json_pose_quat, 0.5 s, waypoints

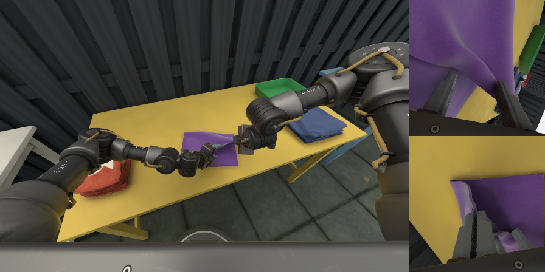R 509 -154 926, 55 7 -83, -84 2 -55, 4. L 509 -58 852, 64 -56 -53, 40 -35 85, 52. Base. Camera 128 0 1418, 65 0 -76, 0 -100 0
{"right": {"position": [0.509, -0.154, 0.926], "rotation": [0.228, -0.678, 0.676, -0.176], "gripper": 0.004}, "left": {"position": [0.509, -0.058, 0.852], "rotation": [0.442, 0.796, 0.362, 0.200], "gripper": 0.052}, "base": [0.000, 0.000, 0.000]}

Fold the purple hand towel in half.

{"right": {"position": [0.509, -0.154, 0.927], "rotation": [0.229, -0.678, 0.676, -0.177], "gripper": 0.000}, "left": {"position": [0.530, -0.046, 0.851]}, "base": [-0.001, 0.000, 0.000]}
